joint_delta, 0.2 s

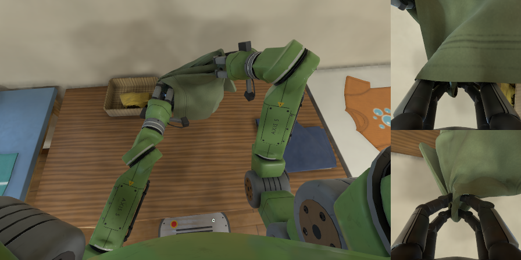R joints 1 -12 51 115 153 129 37, 530 -126 400, 73 31 -61, -34 94 6, 1, tips 18 -9 147, 18 8 146, -18 7 146, -18 -10 148. L joints -26 -63 68 100 -18 -29 27, 506 42 334, 96 -26 -14, -11 12 -99, 0, tips 17 7 148, 18 -8 148, -18 -8 148, -18 9 148. Torso joints 780. Base. Head -5 62. Camera 96 -6 808, 47 -4 -88, -9 -100 0

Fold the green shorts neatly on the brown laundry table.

R505494499501505501483499t501528483i500461473m500462473r500541472 L529492511532638469443500t501468480i500543470m500543468r500458470 T497 B500500500
